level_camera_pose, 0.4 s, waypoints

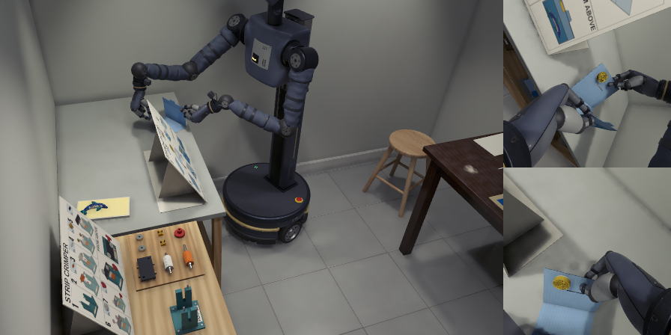R -428 1169 1848, 50 86 8, -69 45 -56, 0, tips 15 39 124, 17 51 125, 6 44 65, -10 41 57, -21 40 52. L -275 1155 1907, -84 6 54, 39 -63 68, 0, tips 14 -39 124, 17 -50 125, 6 -45 63, -10 -43 56, -22 -42 51. Base. Camera 1257, 3 62 79, 100 -5 0
R393792712550586508431545444000t500500500i500500500m500500500r500500500l500500500 L431789727416506554539437568000t500500500i500500500m500500500r500500500l500500500 B500500500

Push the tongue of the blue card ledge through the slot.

Rt501508497i501491496m500501498r500500499 L431789727417510554525419552000t503482494i503516493r500501500
